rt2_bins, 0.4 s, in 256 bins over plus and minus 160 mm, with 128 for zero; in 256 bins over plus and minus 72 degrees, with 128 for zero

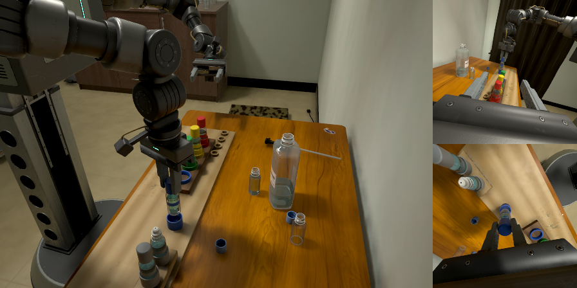R 530 -255 137, 0 0 -100, -93 38 0, 25. L 454 192 200, 17 -99 -1, -99 -17 1, 70. Base. Camera 794 -728 590, -26 79 -55, 95 31 -2

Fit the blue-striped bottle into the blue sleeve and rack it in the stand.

0 127 127 113 128 128 128 231 128 128 128 128 128 128 92 128 128 128
